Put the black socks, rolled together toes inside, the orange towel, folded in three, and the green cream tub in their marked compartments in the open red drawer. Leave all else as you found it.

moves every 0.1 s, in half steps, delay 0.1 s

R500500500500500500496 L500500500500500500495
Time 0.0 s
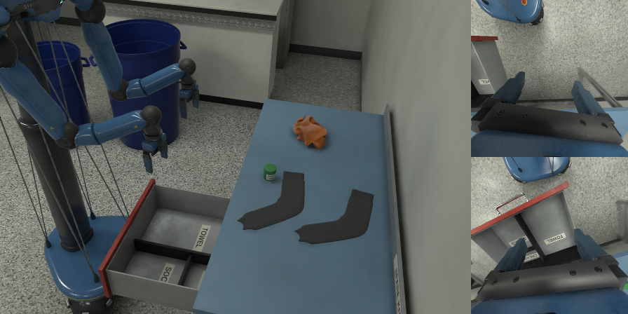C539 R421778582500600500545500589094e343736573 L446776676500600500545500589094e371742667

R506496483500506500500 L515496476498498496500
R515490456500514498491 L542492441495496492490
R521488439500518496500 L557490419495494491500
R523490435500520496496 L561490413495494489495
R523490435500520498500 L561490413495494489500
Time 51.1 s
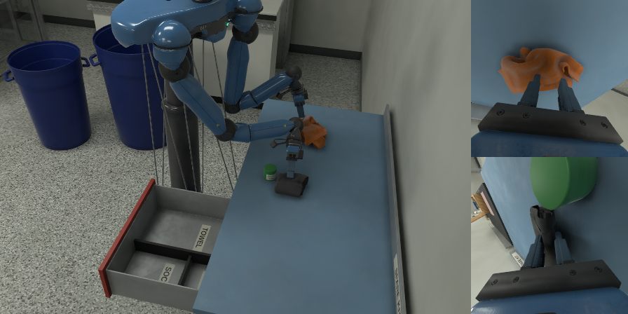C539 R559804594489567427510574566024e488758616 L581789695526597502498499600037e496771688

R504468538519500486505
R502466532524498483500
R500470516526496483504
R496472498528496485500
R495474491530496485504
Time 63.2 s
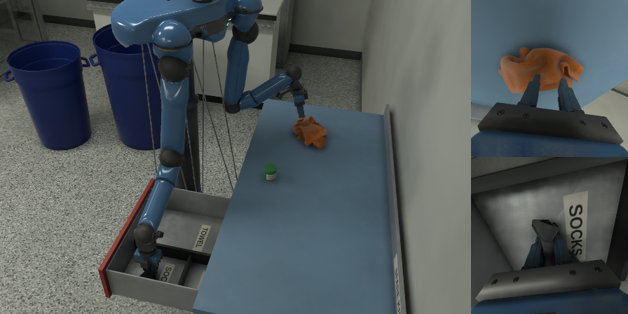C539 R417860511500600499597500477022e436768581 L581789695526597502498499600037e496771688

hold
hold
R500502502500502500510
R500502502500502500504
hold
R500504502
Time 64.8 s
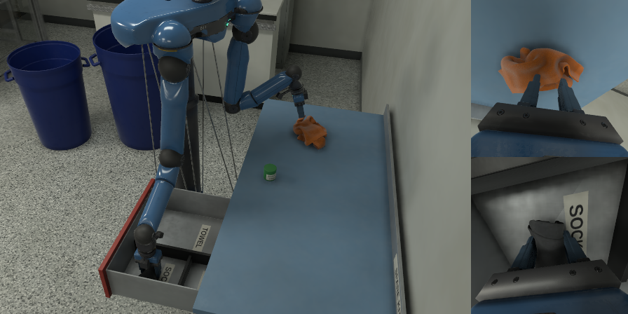C539 R417861511500600500597500477060e436768581 L581789695526597502498499600037e496771688

R500492500500500500514
R502478502
R502460500500500500503
R502442500
R504428500
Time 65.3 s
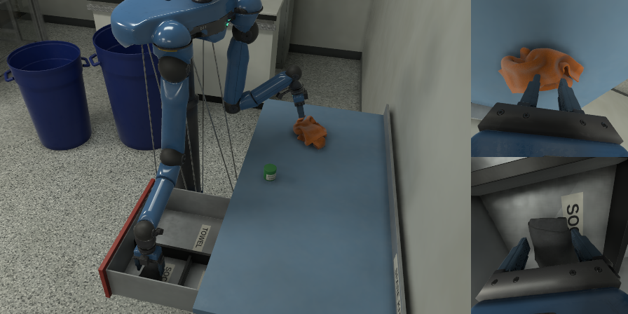C539 R417854511500600500597500477084e437769584 L581789695526597502498499600037e496771688

R506416499
R508406497
R512400497
R512396497500500500496
R512394497
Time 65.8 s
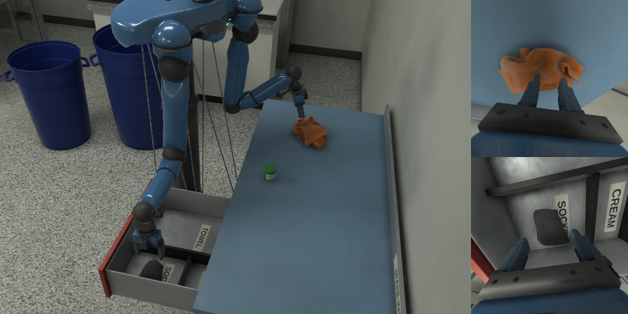C539 R420829511500600500597500477084e438770589 L581789695526597502498499600037e496771688

R512394497
R508422497
R504468500
hold
R500500500
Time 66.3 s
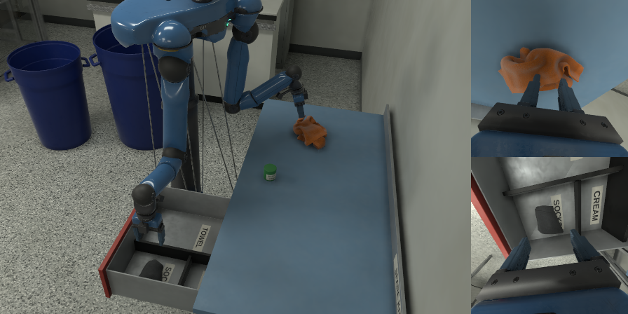C539 R422810511500600500597500477080e438770587 L581789695526597502498499600037e496771688

hold
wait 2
R508496497500496500500 L502500496500502500500
R547482487496476500500 L507500475500514500500
R588466476490454501500 L515500452500528500500
R606460472488444501500 L520500443500536500500
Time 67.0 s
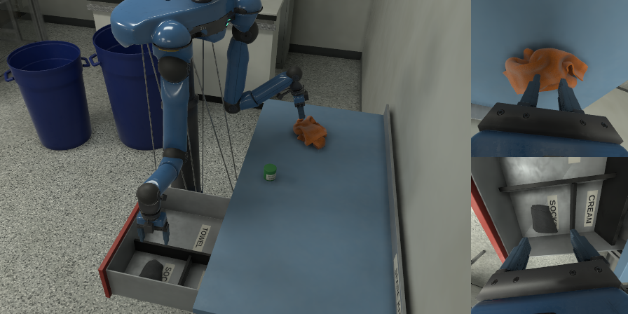C539 R429807508500600497599500490080e439770586 L582789691526597500505499600037e497771689

R610460472488444501500 L520502441500538500500
R610460474488444501500 L518500442500536498500
R610462478488444501500 L516498442500536498500
R609466484490444501500 L511498440500536500500
R610470492492444501500 L510500441500534500500
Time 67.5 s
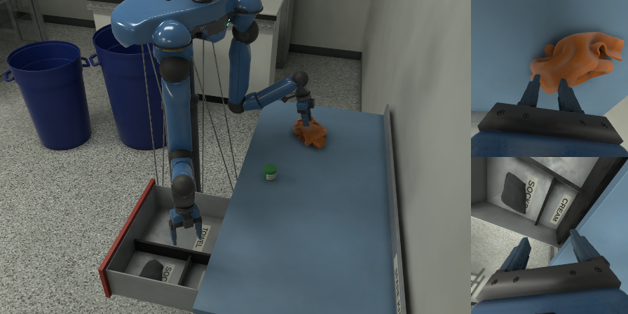C539 R459796501502599486590504543080e445769583 L587789675525596492540498592037e503771690

R613474500494444501500 L508500441500534498500
R614480508496444500500 L505500439500536498500
R613484518496446502500 L501500437500536500500
R611488524498448502500 L497500438500534500500
R612490530500448502500 L495498438498534498500
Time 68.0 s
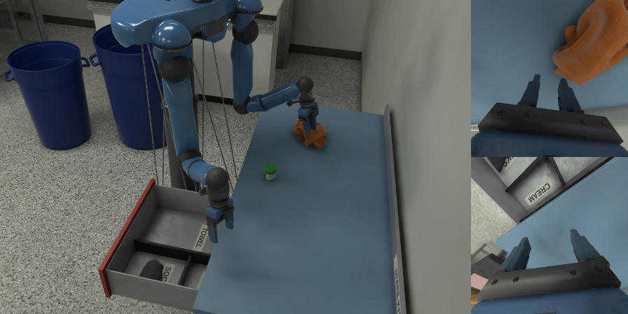C539 R491790503507598484556509583080e454767578 L588789657522596484568496573037e509771689

R612492534500446502500 L495498438498534498500
R609494540500446504500 L493498438500534500500
R604492547500448504496 L489500441500532500500
R600492553500450502500 L485500441498532498500
R595492560500450502490 L481500442498532500505
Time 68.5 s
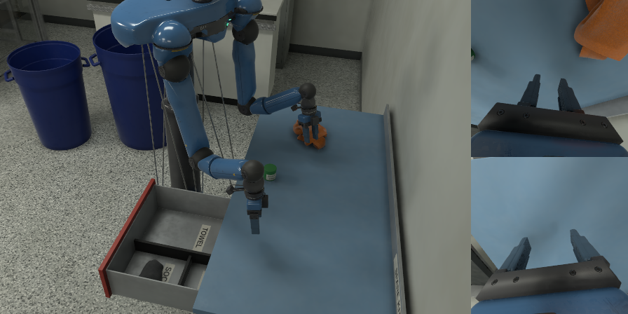C539 R522788514510599489507510599080e466763575 L586789640516596478588496548037e514771686

R592492566498450504500 L479500442500532500500
R589494573498450504484 L477500442500532498508
R585494579500452502500 L474500443498532498500
R582492584500452502485 L474498445498532500511
R582492584500452504500 L472498445500530500500
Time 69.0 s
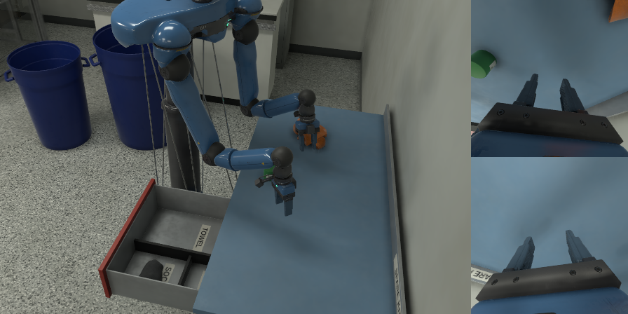C539 R547787534511599494460510591059e478760578 L580789624510596473598495518048e517771683

R582494584500452504494 L472500445500530500504
R582494584500452502500 L472500445498532500500
R575494578500456502500 L474500449498528498500
R545494547500472502500 L485500470500516498500
R514496515 L495498491500506500500
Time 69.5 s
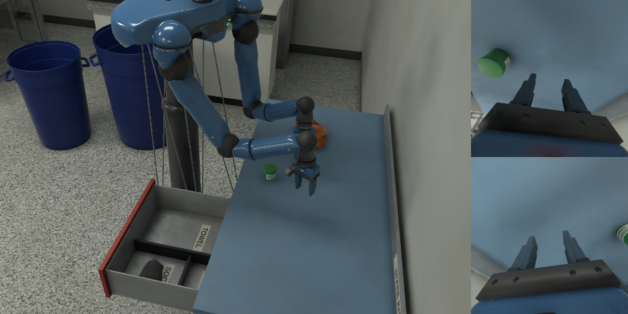C539 R569785556509600498425508565052e492754584 L572789609503596472599494491052e521770677

hold
hold
hold
hold
L500500502
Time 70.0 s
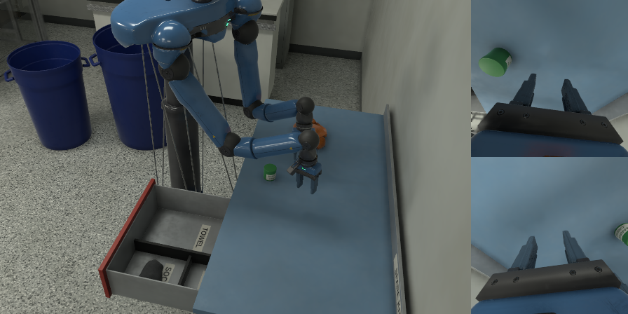C539 R569785557509600498424508564052e494753585 L572789609502596472599494489052e521770676

R500500498
hold
hold
hold
B499502502
B497508509
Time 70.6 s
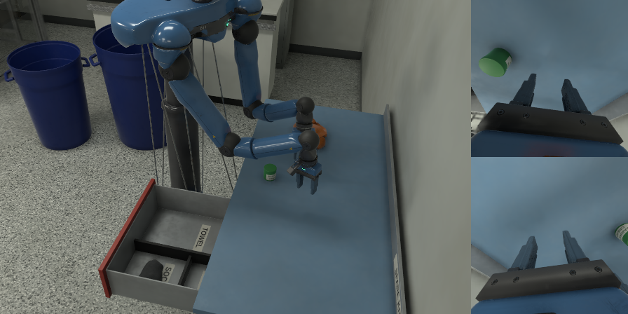C539 R569785556509600498424508564052e494753584 L572789609502596472599494489052e521770676

B495516518
R501496506500500500500 B492525527
R503496510 B489532534
R503498510 B487538541
B485543546
